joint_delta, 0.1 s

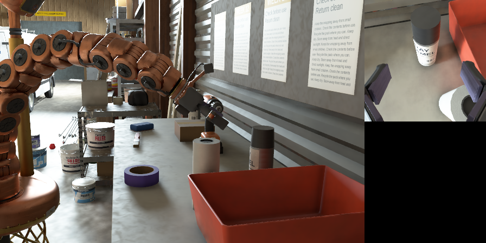R joints 0 10 -10 16 52 13 135, 764 267 214, 65 47 -59, 59 -81 0, 96. Torso joints 643. Camera 1208 -566 401, -56 81 -19, 82 57 1

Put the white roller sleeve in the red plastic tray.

R501499499501499499505500
